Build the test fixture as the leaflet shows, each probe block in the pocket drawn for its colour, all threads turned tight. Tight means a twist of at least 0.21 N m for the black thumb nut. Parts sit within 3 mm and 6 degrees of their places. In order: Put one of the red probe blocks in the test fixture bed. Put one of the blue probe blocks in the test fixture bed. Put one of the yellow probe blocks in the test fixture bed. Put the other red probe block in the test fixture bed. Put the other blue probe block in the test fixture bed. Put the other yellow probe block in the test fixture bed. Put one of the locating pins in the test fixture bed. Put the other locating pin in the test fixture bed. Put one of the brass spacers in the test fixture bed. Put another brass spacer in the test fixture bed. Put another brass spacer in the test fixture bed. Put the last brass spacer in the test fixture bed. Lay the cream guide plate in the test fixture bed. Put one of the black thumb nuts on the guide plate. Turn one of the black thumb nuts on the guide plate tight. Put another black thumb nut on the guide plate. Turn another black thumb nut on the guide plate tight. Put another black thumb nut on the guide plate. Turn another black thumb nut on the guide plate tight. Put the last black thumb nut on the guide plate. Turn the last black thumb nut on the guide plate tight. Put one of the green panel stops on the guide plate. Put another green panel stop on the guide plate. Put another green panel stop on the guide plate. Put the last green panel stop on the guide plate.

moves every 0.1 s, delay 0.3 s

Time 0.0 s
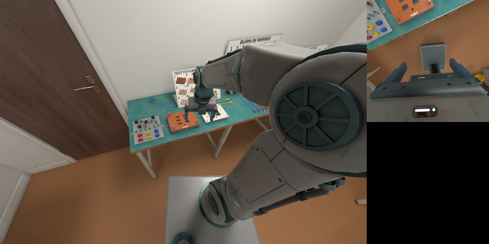C550 R518614348500600501600500500110e534517270

hold
B503500505
B511500519
B522501537
B531502554
B537502563
R499500500 B540502565
B538502562
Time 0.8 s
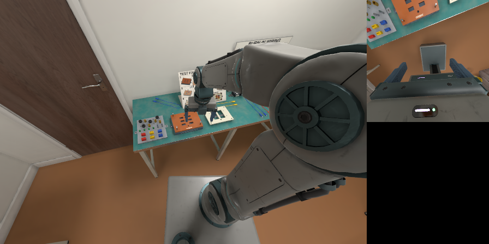C550 R518614348500600501600500500110e534517268

B532502554
B524501540
B514500521
hold
R501499499
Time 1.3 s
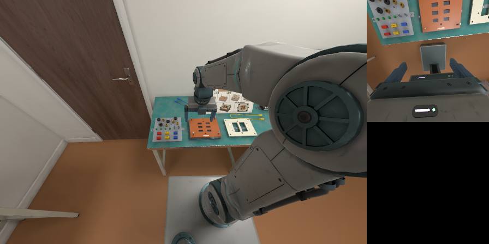C550 R517614348500600501600500500110e534517269

hold
hold
hold
hold
R494502502500500500460
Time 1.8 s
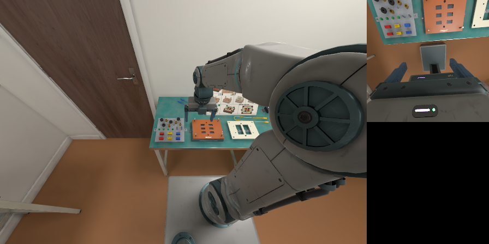C550 R517613348500600501600500500110e534517270

R487506506500500500460
R476511512500500500460
R466516516
R460520519
R457522520500499500460
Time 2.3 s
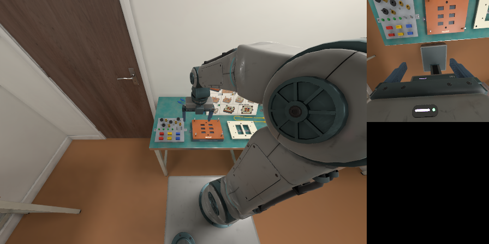C550 R512616351500600501600500500110e532517275

R456524520500499500473
R457526520
R458528519
R460530519
R461532518
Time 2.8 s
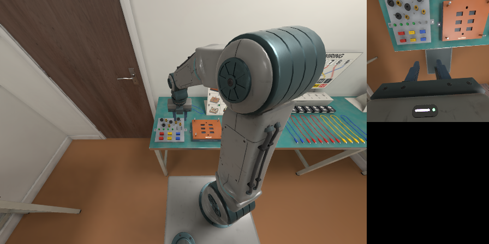C550 R488629362501600500600499500043e521522294

R463535517
R466538516
R469541515
R474544513
R478546510
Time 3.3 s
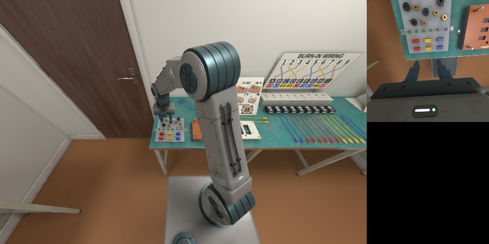C550 R468648372501600500600499501043e507533313

R485545507
R491541505
R496531503
R499520501
R500509500
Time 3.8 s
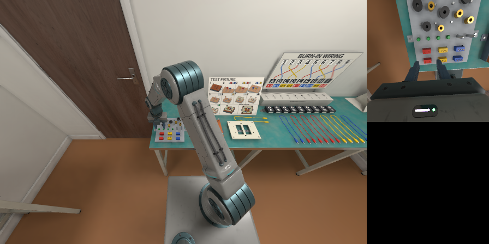C550 R459671376501600500600499501043e495548326

hold
hold
hold
hold
R501505503
R502512504500501501500
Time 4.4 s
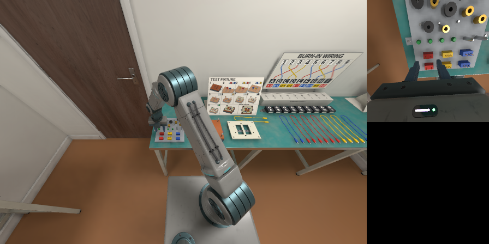C550 R459675376500600500600500501043e493551328

R501519504
R501522502500501500500
R500520501
R500515500
R500507500
hold
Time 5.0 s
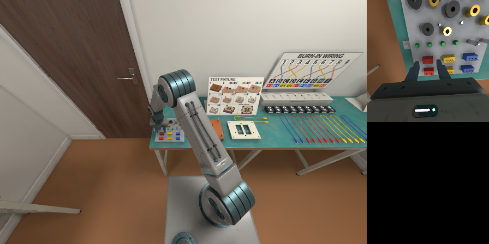C550 R459683378500600500600500499043e492557332

hold
R501500500500500500477
hold
hold
hold
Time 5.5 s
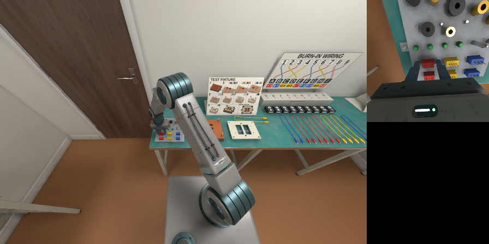C550 R459686378500600500600500499030e491559333

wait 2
R500493500
R501485500
R506474501
R514467503
R527466506
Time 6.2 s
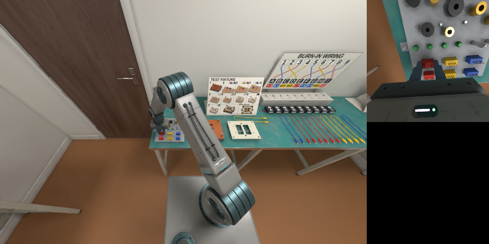C550 R459683378500600501600500499029e492557331

R539472508
R547479510
R549484510
R550489510
R551493511
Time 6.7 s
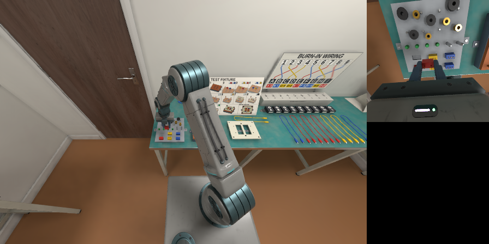C550 R478667381500600501600500499029e504545328

R552496511
R551498511499500500500
R551501511
R551503512
R551506511
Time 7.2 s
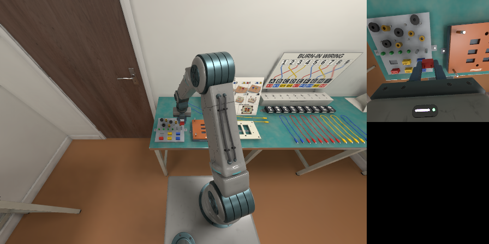C550 R502664386500600500600500499029e519541329

R550510510
R545515509
R537518508
R523518506
R511515503
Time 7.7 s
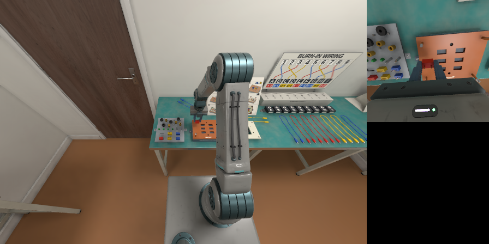C550 R530669392500600499600500499029e533544333

R504508501
R501502500
hold
hold
hold
